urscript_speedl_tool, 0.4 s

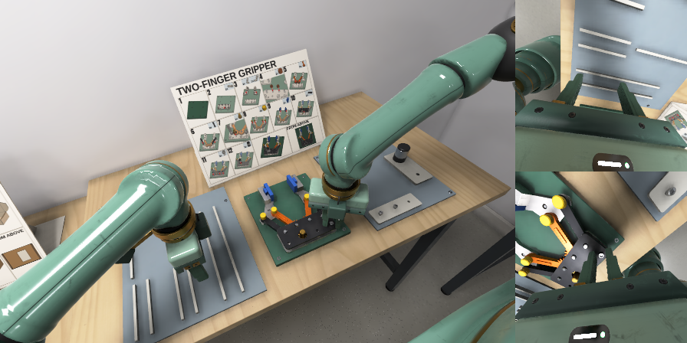R 122 510 314, 0 100 0, 97 0 -25, 18. L -166 455 213, -1 100 0, -38 0 92, 64. Base. Camera 556, -7 72 69, 99 10 0

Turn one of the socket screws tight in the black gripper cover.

speedl(in_tool([-0.001, 0.001, -0.001, 0.00, -0.01, -0.24]), a=5) # right
rq_move(210) # right
speedl(in_tool([0.000, 0.000, 0.000, 0.00, 0.00, 0.00]), a=5) # left
rq_move(106) # left
set_base([0.000, 0.000, 0.000])
